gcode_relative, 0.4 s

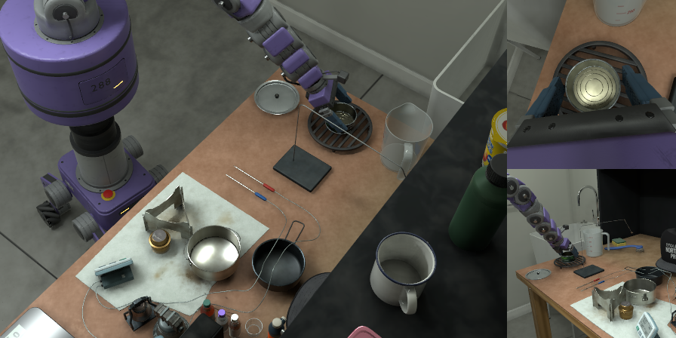R 633 449 917, 51 38 -77, 60 -80 0, 93. Base. Camera 1352 -549 2306, -43 40 -81, 66 75 2

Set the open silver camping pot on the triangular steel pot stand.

G91 G1 X-0.6 Y-2.5 Z0.4 A0.0 B0.0 C0.0 S93.7
